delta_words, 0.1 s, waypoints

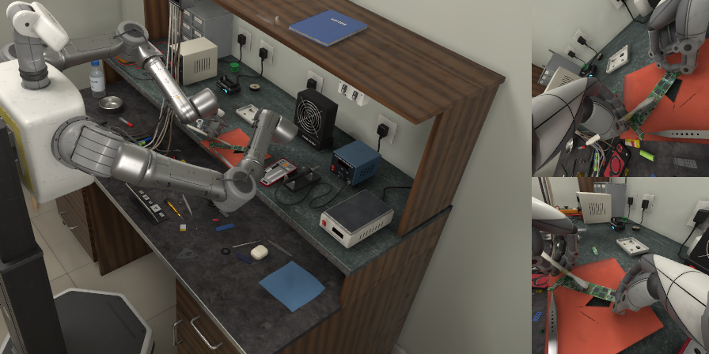R 40 1170 1575, -49 87 6, 11 0 99, 0, tips 19 46 122, 21 57 124, 7 48 68, -11 46 61. L -95 1143 1600, -19 98 6, -38 -1 -93, 6, tips 17 -38 134, 25 -61 135, 6 -60 135, -12 -60 131. Base. Camera 1341, 5 63 77, 100 -9 0

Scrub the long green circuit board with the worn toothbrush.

R down 2 tipaway 0t502509496i501491495m500500500r500500500 L left 18 away 6 tipaway 0 close 6t495478491i497513495m500508496r500502499 B500500500
